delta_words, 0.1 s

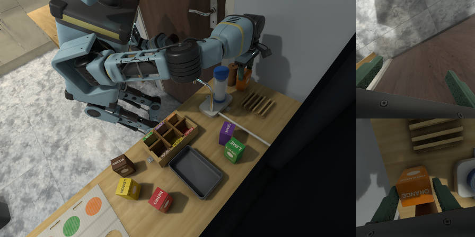R 222 532 596, 6 100 -5, -69 0 -72, 58. L -125 768 1001, 0 100 0, -3 0 100, 110. Base. Camera 1399, -12 81 58, 99 15 0

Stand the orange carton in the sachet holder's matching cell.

R tipaway 0 close 3 L right 0 B500500500
